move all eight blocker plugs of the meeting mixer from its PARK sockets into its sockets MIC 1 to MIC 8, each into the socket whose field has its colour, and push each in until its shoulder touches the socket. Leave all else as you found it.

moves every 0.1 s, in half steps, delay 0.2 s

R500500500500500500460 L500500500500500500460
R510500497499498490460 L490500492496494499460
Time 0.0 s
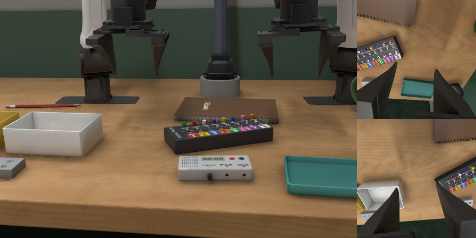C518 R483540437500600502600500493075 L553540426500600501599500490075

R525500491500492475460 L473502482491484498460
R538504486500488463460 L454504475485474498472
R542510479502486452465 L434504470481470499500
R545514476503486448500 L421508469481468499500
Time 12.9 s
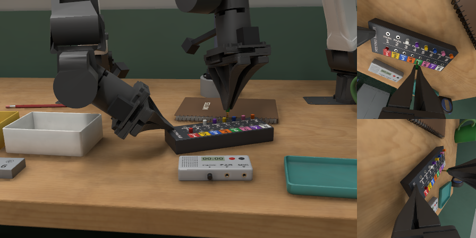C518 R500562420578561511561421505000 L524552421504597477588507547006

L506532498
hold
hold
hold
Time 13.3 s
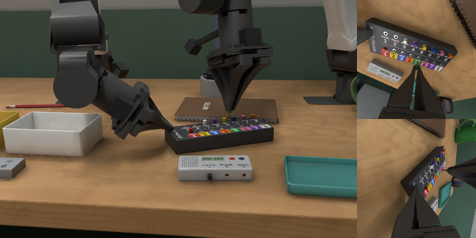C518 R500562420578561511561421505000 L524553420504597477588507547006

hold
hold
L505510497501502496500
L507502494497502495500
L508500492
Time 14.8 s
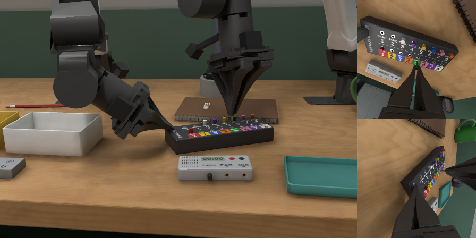C518 R500562420578561511561421505000 L525555420506597476589506545006

L517558516513502493500
L523564523516502490500
L529572532517500487500
L532568533519500487500
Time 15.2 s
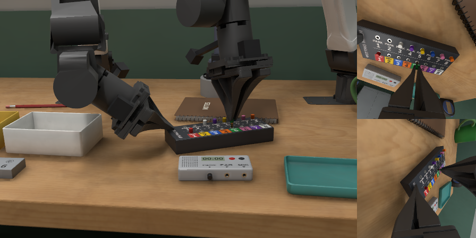C518 R500562420578561511561421505000 L525558420507597478589504545006

L532568533519500485500
hold
hold
R455604508492492541500 L518534520512500491500
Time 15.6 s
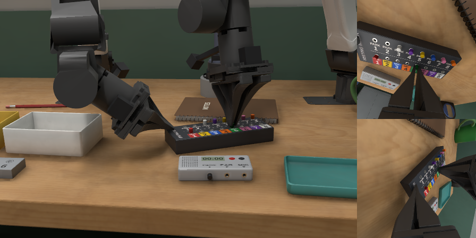C518 R500562420578561511561421505000 L525560421506597478589504545006

R472564503493494527500 L506512509505500495510
R489526499494498510500 L503508505503500497500
R503492497495500497500
R507472494490500494500 L501506504
R510460491486500493500 L501502504502500499500
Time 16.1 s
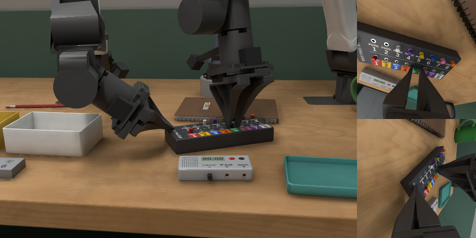C518 R500561420579561511561421505000 L525560421507597478589504545016

R524462496487502497500 L496478501497500505500
R538468502489502499500 L492454502492502510500
R542480510 L484450525493510512500
R535496514501500502500 L476452552497518511500
R520520513509502504500 L479466561500520506500
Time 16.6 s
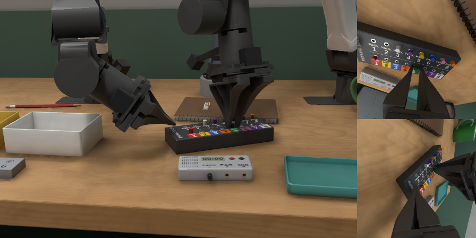C518 R502558419580560508559420508000 L525560421506597478589504545016

R507538513512502507500 L485492562504520501500
R492562510510500516500 L500524546509514494500
R478586512509498527500 L511542532511508489500
R465604516505498536500 L512544522511506489500
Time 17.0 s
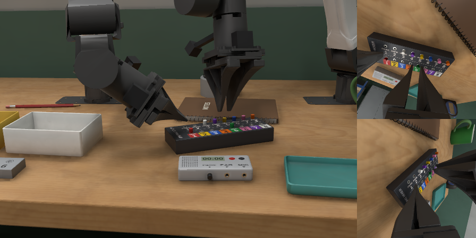C518 R507557421580559509559420508000 L521555427500597475592510538016

R454608514501496541500 L510542514510504489500
R438628516497494552500 L511540511
R426646518497492561500
R424650518498492563500
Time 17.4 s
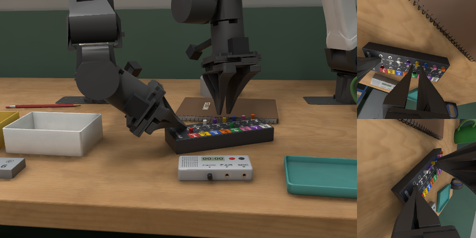C518 R506561421578562510561421505000 L522558430503598478593506536016

hold
hold
L503516497499488496500
L503514489495476497500
L503514487495474497500
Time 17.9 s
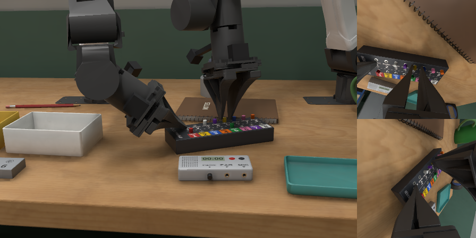C518 R506562421578562510562422506000 L523560430504598479593503536016

hold
hold
hold
hold
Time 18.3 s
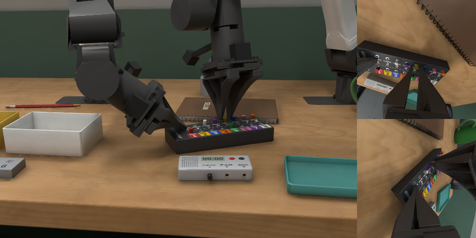C518 R506562421578562510562422506000 L523560429506597478590505543016

L505514497499496496485
hold
hold
hold
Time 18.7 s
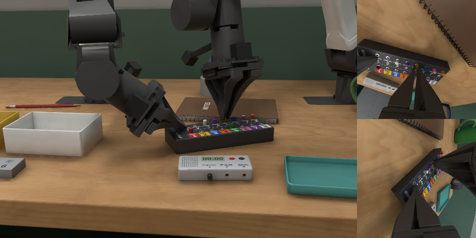C518 R506562421578562510562422505000 L523560429506597477589505545006

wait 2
L498490492496498501500
L490464486492498508500
L483438482487498514500
L478416479484498519500
L481412482486498516500
L485418483489500511500
L483438475495500503500
L478466462499502496500
L465494445502502493500
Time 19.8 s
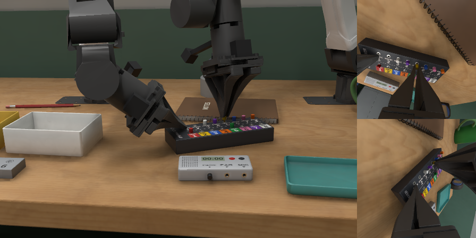C518 R506562421578562510562422505000 L523557428506597477589505545006

L460520436506502490500
L466534443
L477526459504502491500
L489514476
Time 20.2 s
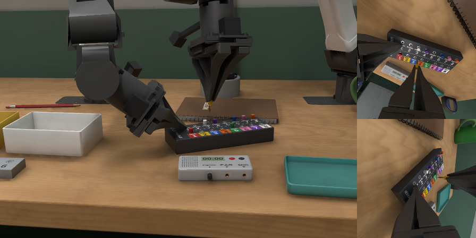C518 R506562421578562510562422505000 L515550421502597474589510545006

L501512487502502493500
L508516492504500493500
L511522493506500490500
hold
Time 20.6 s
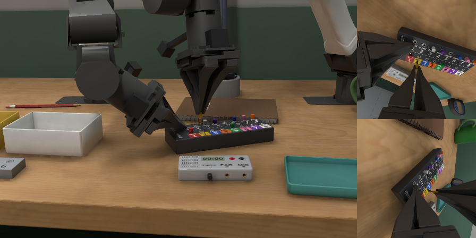C518 R506562421578562510562422505000 L511553416503597475589508545006

L509518494
hold
hold
hold
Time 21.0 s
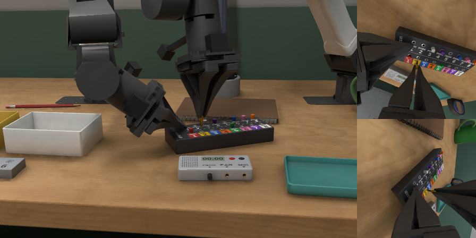C518 R506562421578562510562422505000 L512555415506597477589506545006

L500512500504500499500
L497516503506500498500
L497518503
L497522503508500498500
L498526501
L499530502507500496500
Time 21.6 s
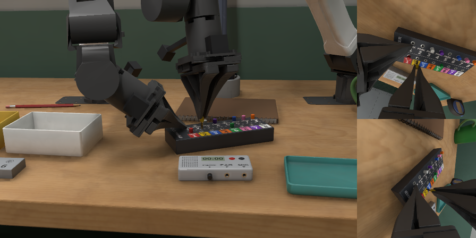C518 R506562421578562510562422505000 L512555416506597478589505545006

L503542505504500493500
L511558511505498488500
L520574520509498485500
L529588525511498480500
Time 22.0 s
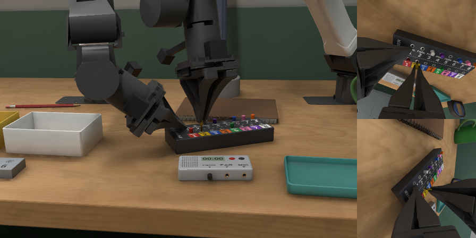C518 R506562421578562510562422505000 L512557416506598479589504545006

L531586525
L533582524
L533580524
hold
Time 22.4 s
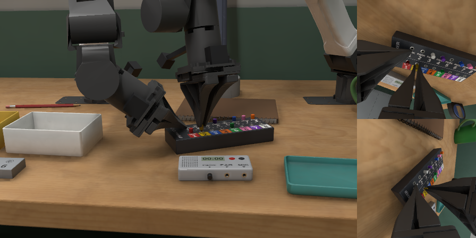C518 R506562421578562510562422505000 L512559417506597478589504545006

L533572524515500477500
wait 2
L518542514509500487500
L507516502503500495510
L502510501
L502508501503500497500
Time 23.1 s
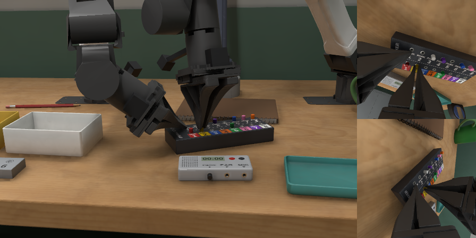C518 R506562421578562510562422505000 L512560417506597478589505546006

L502504501501500498500
L500500500
L496472499495500505500
L492446502490502511500
L492444525491510513500
L494450549493520514500
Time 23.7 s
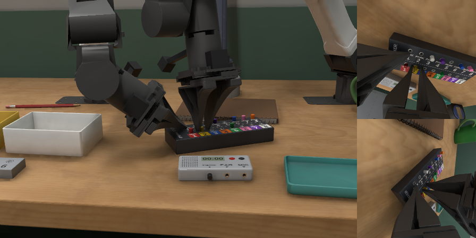C518 R506562421578562510562422505000 L512560417507597479589504546016

L503466559497524511500
L506490554502522506500
L508522537506516498500
L504544522507510494500
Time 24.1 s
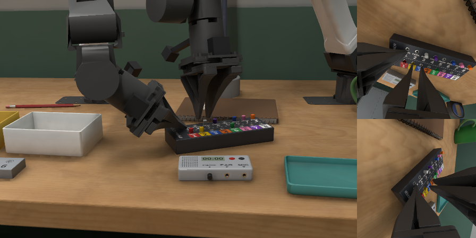C518 R506562421578562510562422505000 L513555421502597476591508541016

L502544514506506492500
L499542513
L501540510506504492500
hold
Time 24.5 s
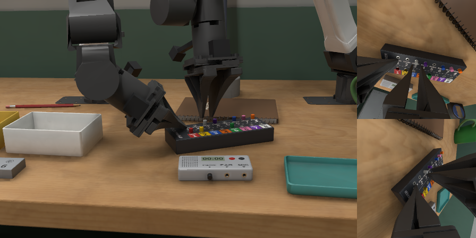C518 R506562421578562510562422505000 L514557426502598478593506537016

hold
hold
L500516506503504497485
hold
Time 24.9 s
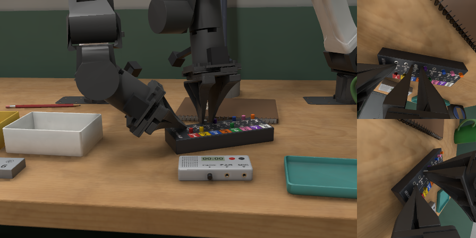C518 R506562421578562510562422505000 L514560426504598480593504536016

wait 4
L498488501499502502500
L492458494494502510500
L486430487490500515500
L479406483485500521500
L482406488486500518500
L489410490490502515500
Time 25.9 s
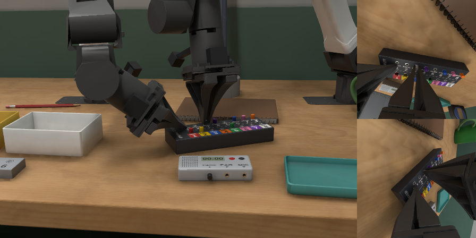C518 R506562421578562510562422505000 L514560426503598479593504536006

L509424487491504513500
L532442481493506512500
L559462482
L585490486497504505500
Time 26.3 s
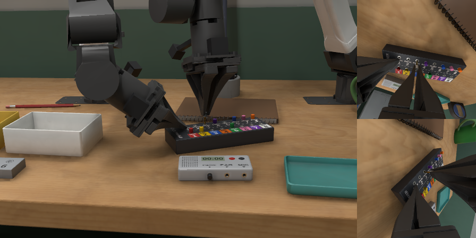C518 R506562421578562510562422505000 L514554425501597477593507536006

L597504493
L589502499497504503500
L573494501495504505500
L558488501
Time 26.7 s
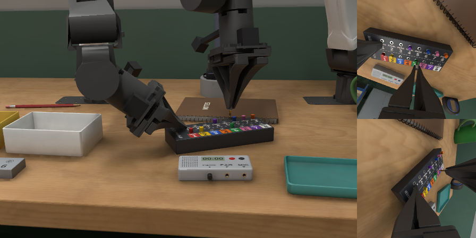C518 R506562421578562510562422505000 L527553423501597477593507536006

L540490504
L526498505495504505500
L516512506501504502500
L511524503503502497500
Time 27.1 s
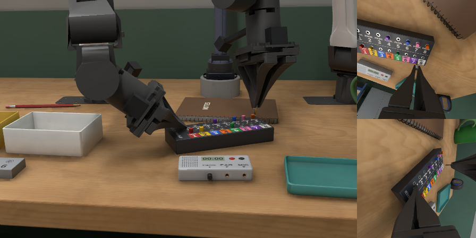C518 R506562421578562510562422505000 L537553424501597476593508536006

L506526500505500497500
L506528498505500497500
hold
hold
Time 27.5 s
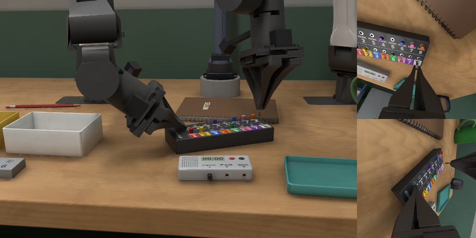C518 R506562421578562510562422505000 L538554425501597477593507536006

hold
hold
L503516503
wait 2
L504514501503506497500
L504512499503508495500
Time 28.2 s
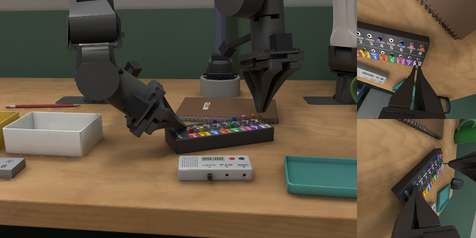C518 R506562421578562510562422505000 L538556425502597477593506536006

L504514499
L504516499
L502520499505504495500
L504526501507504494500
L508538508508502492500
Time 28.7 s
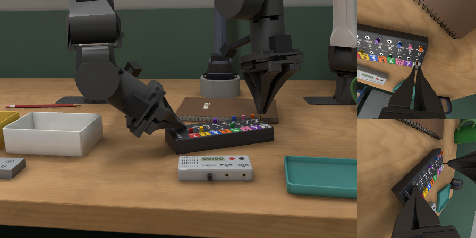C518 R506562421578562510562422505000 L539556425503597478594505534006

L514546513508502492500
L520554522510502491500
L528564528513502488500
L531562531515502486500
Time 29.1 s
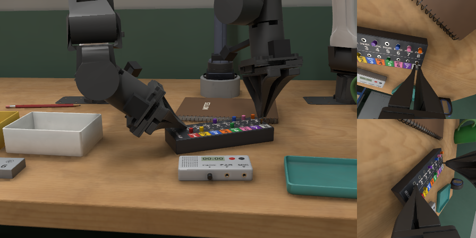C518 R506562421578562510562422505000 L539558425504598479594504533006

L531558531517502485500
hold
hold
R440612508495494551500 L519526516510500491500
